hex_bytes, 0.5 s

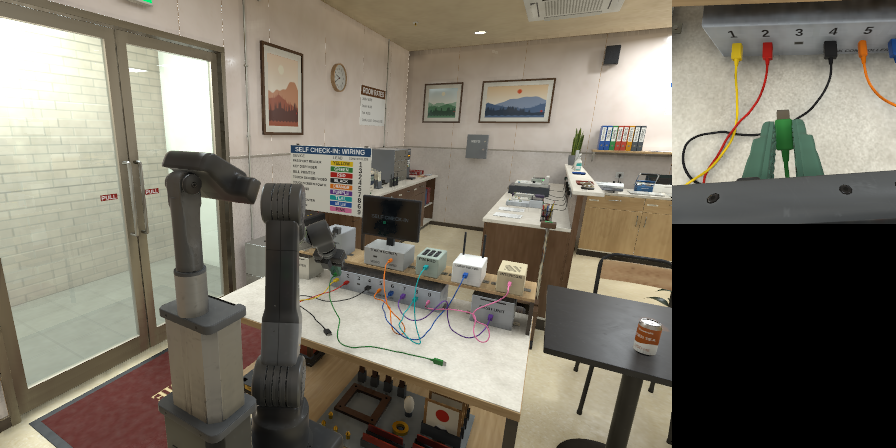R 10 513 1317, 25 82 52, 90 0 -43, 15. Base. Camera 656, 0 24 97, 100 -2 0

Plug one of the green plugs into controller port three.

9018F3CC779E7938A4FFF800800800
